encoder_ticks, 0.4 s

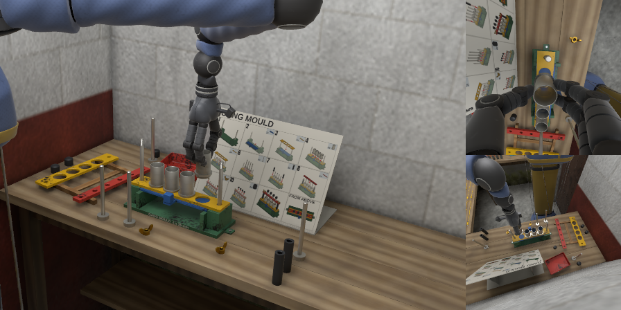R joints 96 52 -114 116 -72 -5 -34, 649 -316 214, 1 0 -100, -99 -11 -1, 31, tips 0 -26 175, 15 27 177, -15 27 177. Torso joints 883. Base. Camera -565 -1238 860, 76 52 -39, 58 -81 6
3142,2644,756,3371,1233,1987,1659,31,0,-26,175,15,27,177,-15,27,177,883,0,0,2048

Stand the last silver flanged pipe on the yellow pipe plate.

3092,2638,746,3343,1269,1949,1635,16,0,-3,166,15,7,170,-15,8,171,888,0,0,2048
